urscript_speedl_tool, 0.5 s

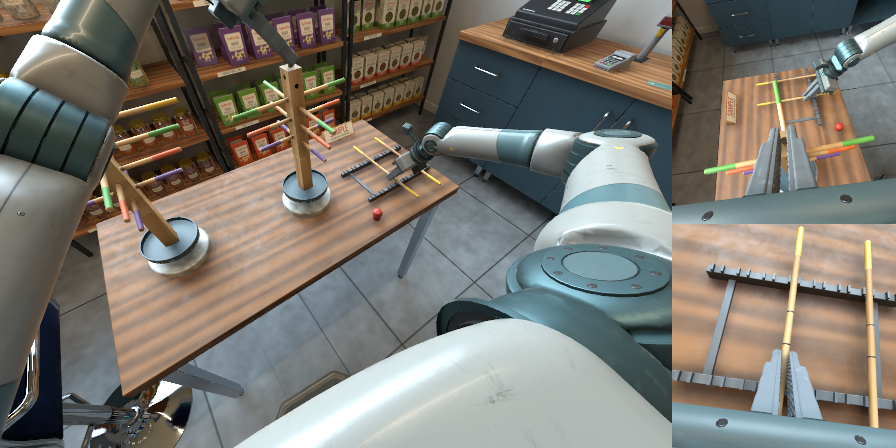R 206 631 720, -29 87 41, 81 0 59, 9. L -102 209 625, 52 77 36, 57 0 -82, 9. Base. Camera 1420, 0 79 62, 100 0 0

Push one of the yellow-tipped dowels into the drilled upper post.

speedl(in_tool([0.031, -0.076, -0.187, 0.20, -0.05, 0.25]), a=5) # right
rq_move(254) # right
speedl(in_tool([0.000, 0.000, 0.000, 0.00, 0.00, 0.00]), a=5) # left
rq_move(255) # left
set_base([0.000, 0.000, 0.000])
